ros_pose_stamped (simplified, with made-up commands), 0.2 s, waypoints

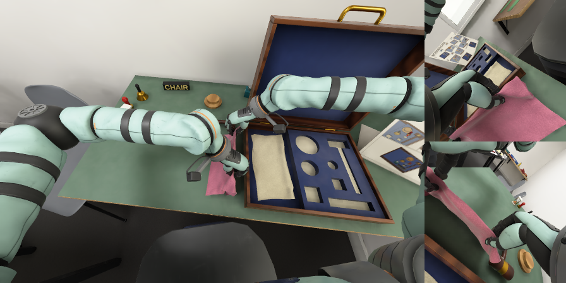R 475 -135 84, 1 0 -100, 23 97 0, 0, tips 15 33 105, 18 45 104, 4 43 103. L 331 -102 82, -1 -1 -100, 23 97 -1, 0, tips 15 -33 104, 18 -45 105, 3 -43 103. Base. Head -7 44. Camera 201 -11 488, 52 -9 -85, -12 -99 3
right_pose: {position: {x: 0.4749, y: -0.1349, z: 0.0838}, orientation: {x: 0.116, y: 0.993, z: 0.001, w: 0.005}}
right_gripper: {position: 0.0000}
right_thumb: {thumb_x: 0.0153, thumb_y: 0.0327, thumb_z: 0.1049}
right_index: {index_x: 0.0175, index_y: 0.0452, index_z: 0.1043}
right_middle: {middle_x: 0.0038, middle_y: 0.0428, middle_z: 0.1029}
left_pose: {position: {x: 0.3315, y: -0.1024, z: 0.0820}, orientation: {x: -0.114, y: -0.993, z: 0.005, w: 0.003}}
left_gripper: {position: 0.0000}
left_thumb: {thumb_x: 0.0147, thumb_y: -0.0331, thumb_z: 0.1045}
left_index: {index_x: 0.0179, index_y: -0.0451, index_z: 0.1046}
left_middle: {middle_x: 0.0032, middle_y: -0.0429, middle_z: 0.1027}
base: {forward: 0.0000, left: 0.0000, turn_left: 0.000}
head: {pan: -0.125, tilt: 0.769}

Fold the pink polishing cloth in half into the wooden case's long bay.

right_pose: {position: {x: 0.4693, y: -0.1725, z: 0.0942}, orientation: {x: 0.116, y: 0.993, z: -0.001, w: 0.002}}
right_thumb: {thumb_x: 0.0155, thumb_y: 0.0361, thumb_z: 0.1039}
right_index: {index_x: 0.0174, index_y: 0.0421, index_z: 0.1032}
right_middle: {middle_x: 0.0038, middle_y: 0.0424, middle_z: 0.1027}
left_pose: {position: {x: 0.3250, y: -0.1401, z: 0.0926}, orientation: {x: -0.113, y: -0.993, z: 0.016, w: 0.003}}
left_thumb: {thumb_x: 0.0152, thumb_y: -0.0358, thumb_z: 0.1037}
left_index: {index_x: 0.0175, index_y: -0.0415, index_z: 0.1032}
left_middle: {middle_x: 0.0033, middle_y: -0.0421, middle_z: 0.1022}
